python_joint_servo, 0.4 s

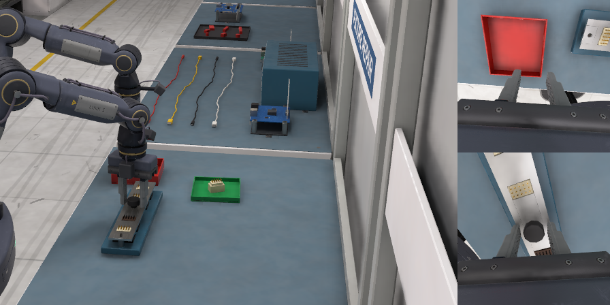R joints -38 39 -16 83 -9 67 144, 483 -28 65, 0 0 -100, 90 -43 0, 42. L joints -9 20 -2 86 -20 77 0, 477 230 128, 0 0 -100, -21 -98 0, 40. Torso joints 417. Camera 470 -1727 886, 13 92 -38, 99 -13 3
right.servo_j([-0.670, 0.688, -0.287, 1.450, -0.150, 1.176, 2.512])
right.gripper.move(0.042)
left.servo_j([-0.160, 0.357, -0.039, 1.499, -0.344, 1.340, -0.004])
left.gripper.move(0.040)
torso.move(0.417)

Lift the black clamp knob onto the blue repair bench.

right.servo_j([-0.691, 0.690, -0.318, 1.453, -0.132, 1.169, 2.678])
right.gripper.move(0.000)
